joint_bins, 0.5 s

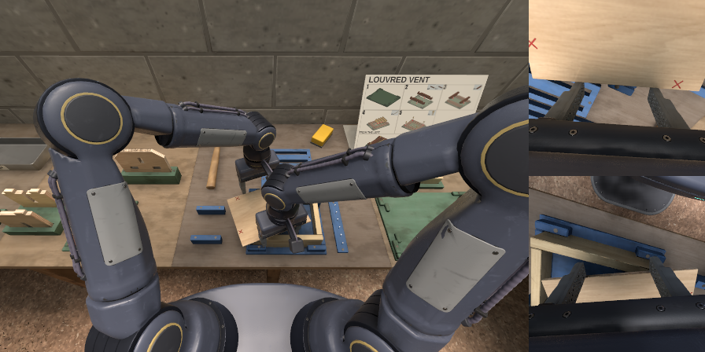R joints -35 26 5 126 -25 45 39, 287 -41 113, -2 -1 -100, -36 93 -1, 80. L joints -15 43 19 97 -37 59 -105, 446 19 115, 1 1 -100, -36 93 1, 80. Torso joints 515. Base. Head 0 53. Camera 47 0 700, 60 0 -80, 0 -100 0

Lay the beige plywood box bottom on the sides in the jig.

125 118 111 139 132 121 175 186 109 159 142 94 118 144 90 185 128 128 128 128 128 128
